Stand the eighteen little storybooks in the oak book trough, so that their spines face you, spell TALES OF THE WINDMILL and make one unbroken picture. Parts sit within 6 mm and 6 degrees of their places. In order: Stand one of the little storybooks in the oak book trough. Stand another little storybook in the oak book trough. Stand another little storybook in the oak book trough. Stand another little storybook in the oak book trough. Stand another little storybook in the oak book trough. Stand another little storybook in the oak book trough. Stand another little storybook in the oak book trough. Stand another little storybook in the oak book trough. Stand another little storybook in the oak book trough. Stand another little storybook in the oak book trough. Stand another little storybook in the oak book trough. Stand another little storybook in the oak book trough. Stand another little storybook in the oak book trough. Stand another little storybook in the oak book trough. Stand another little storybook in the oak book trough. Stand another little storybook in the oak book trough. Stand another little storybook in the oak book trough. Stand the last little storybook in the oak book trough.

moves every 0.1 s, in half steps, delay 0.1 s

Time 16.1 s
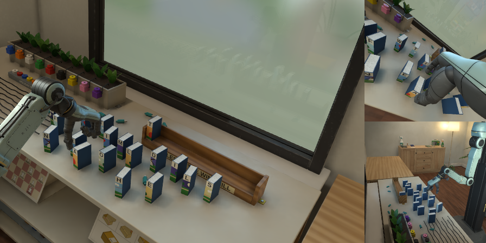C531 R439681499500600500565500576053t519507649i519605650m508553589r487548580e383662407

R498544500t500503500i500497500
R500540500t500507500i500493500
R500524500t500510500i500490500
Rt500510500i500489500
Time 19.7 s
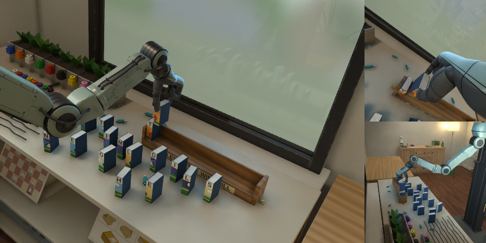C531 R504662538496600503558500582034t519518648i520590650m508554576r486552568e433631452

R498566502504500499500
R499558504
R499546504502500498500
R499534504t501515498i502485498
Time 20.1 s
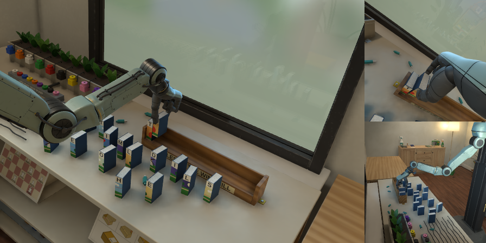C531 R504675539496600504558499582034t519519648i520590650m508554576r486552568e431634450

R496524503
R496516503500500500500
R498508502498500500500
R498504500498500502500t501514499i501486498
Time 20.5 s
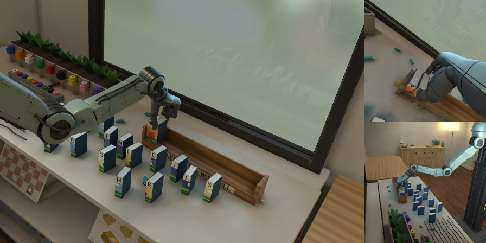C531 R503681540497600504557498582034t519519648i520590650m508554576r486552568e430635450

Rt501513499i501487498
hold
Rt501512498i502488498
Rt500511499i501489499
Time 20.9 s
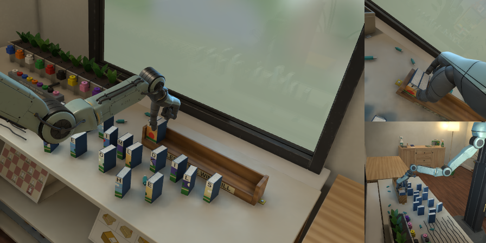C531 R503682540496600504557499582035t519518649i519590650m508554576r486552568e431634451

Rt500508499i501492499
R500500502498500498500t500503500i500497500
R498502502497500496500t500499500i500500499
Ri500501500
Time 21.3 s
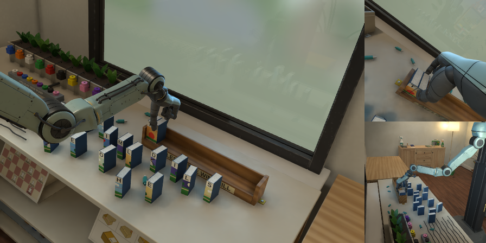C531 R503682540497600503557500582036t519517649i519591650m508554576r486552568e431634451

R498498500t500499500
R500490500i500501500
R500478498t500497500i500502500
R495460491t500494500i500508500m500499504r500499503
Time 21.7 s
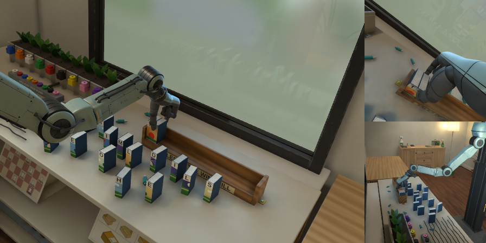C531 R503680540497600503557499582038t519516649i519593650m508554576r486552568e430634451

R485448478498502500500t500492500i500510500m500499507r500499506
R469464452t500492500i500510500m500500507r500499506
R456488427498502498500t500496500m500500507r500499507
R448512414498504498500m500500507r500499505
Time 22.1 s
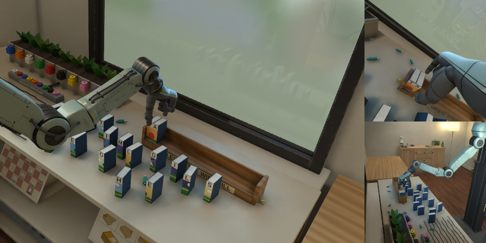C531 R497672530499600502559499581052t519507649i519604650m508553584r486550575e425641445

R446524414498504500500r501498505
R449532418496504501500m500500503
R455536423t501500500r500499502
R464534440496502501500m500500501
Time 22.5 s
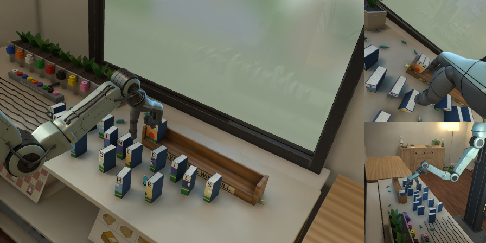C531 R487677514500600501561499579053t519507649i519605650m508553589r487548579e415650434

R475526461
R487514480
hold
hold
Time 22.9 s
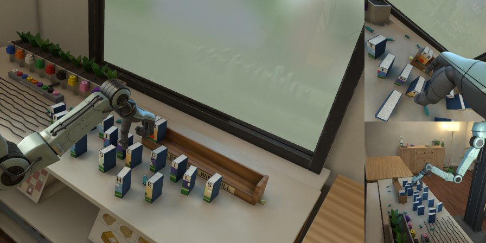C531 R483681507500600500561500579053t520507649i519605650m508553590r486548580e408655426

hold
R500522500t500501500
R502542500t500505500i500496500
R500540500t500508500i500493500
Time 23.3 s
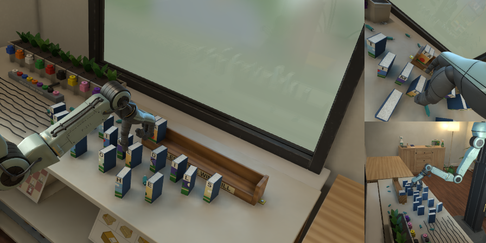C531 R483685507500600500561501579052t520508649i519605650m508553590r486548580e408655426

R500524500t500510500i500490500
R500510500t500511500i500489500
Rt500504500i501496500r500500499
Rt501514498i502486498m500500497r500501497
